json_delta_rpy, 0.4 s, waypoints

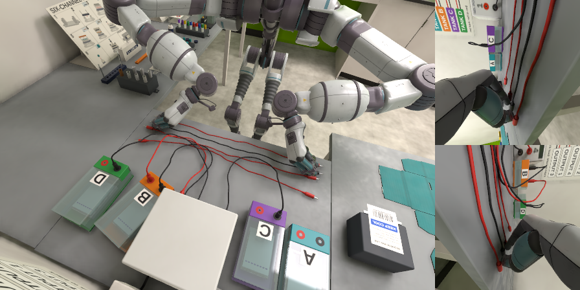R 682 -304 23, 4 -82 -57, 100 1 6, 5, tips 21 40 153, 24 77 155, 9 55 93. L 683 322 24, 6 82 -57, -100 3 -6, 5, tips 21 -40 153, 24 -76 155, 9 -54 93. Base. Camera 1173 101 632, -60 -17 -78, -33 94 4

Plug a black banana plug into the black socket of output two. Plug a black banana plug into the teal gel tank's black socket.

{"right": {"position": {"x": 0.0, "y": 0.0, "z": -8.0}, "rotation": {"roll": 0.6, "pitch": 0.0, "yaw": -0.5}, "thumb": {"thumb_x": 0.3, "thumb_y": 0.3, "thumb_z": -0.3}, "index": {"index_x": -0.1, "index_y": 0.7, "index_z": 0.1}, "middle": {"middle_x": -0.3, "middle_y": 0.1, "middle_z": -0.7}}, "left": {"position": {"x": 0.0, "y": 0.0, "z": -10.0}, "rotation": {"roll": -0.1, "pitch": 0.1, "yaw": 0.0}, "thumb": {"thumb_x": 0.6, "thumb_y": 0.6, "thumb_z": 0.2}, "index": {"index_x": -0.2, "index_y": -0.6, "index_z": -0.1}, "middle": {"middle_x": 0.0, "middle_y": -0.7, "middle_z": -0.8}}, "base": {"forward": -0.3, "left": -0.1, "turn_left": 0.0}}
